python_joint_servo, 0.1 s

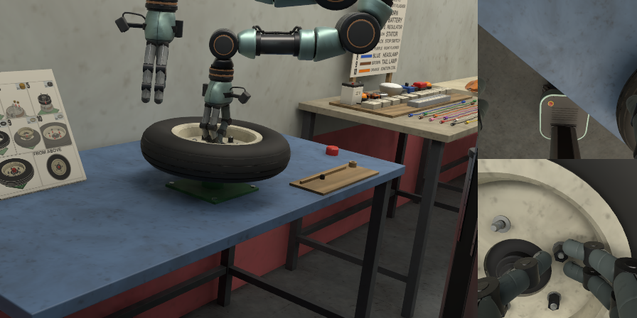R joints 19 -2 67 -2 -86 -60, 519 -218 147, -1 0 -100, 49 87 0, 10, tips 0 -14 145, 12 13 147, -12 13 146. L joints 49 -15 46 -10 -96 101, 638 90 314, 0 0 -100, 0 -100 0, 126, tips 0 75 145, 12 -74 147, -12 -74 147. Torso joints 939. Base. Camera 506 1303 528, -3 -96 -27, -100 1 9
right.servo_j([0.336, -0.043, 1.164, -0.039, -1.503, -1.045])
right.gripper.move(0.010)
right.move_thumb(0.000, -0.014, 0.145)
right.move_index(0.012, 0.013, 0.147)
right.move_middle(-0.012, 0.013, 0.146)
left.servo_j([0.858, -0.264, 0.799, -0.173, -1.672, 1.756])
left.gripper.move(0.126)
left.move_thumb(0.000, 0.075, 0.145)
left.move_index(0.012, -0.074, 0.147)
left.move_middle(-0.012, -0.074, 0.147)
torso.move(0.939)
base.move(0.000, 0.000, 0.000)

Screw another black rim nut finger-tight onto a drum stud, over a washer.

right.servo_j([0.343, -0.043, 1.156, -0.040, -1.502, -1.561])
